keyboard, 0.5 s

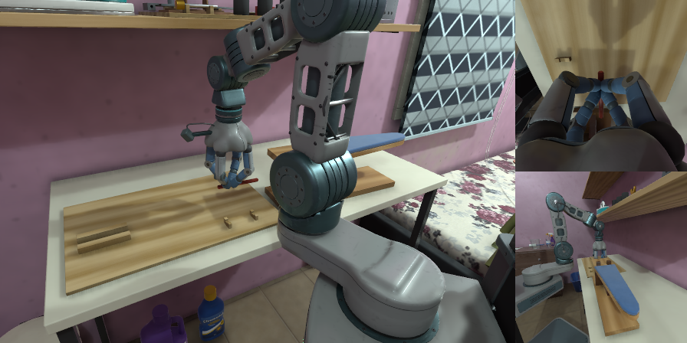R -59 367 665, -1 100 0, 32 0 95, 4, tips 0 -12 154, 11 0 154, 0 11 154, -12 0 154. Base. Camera 447, 1 45 89, 100 -3 0

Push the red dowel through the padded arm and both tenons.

> d78 r84 s41 q37 x4
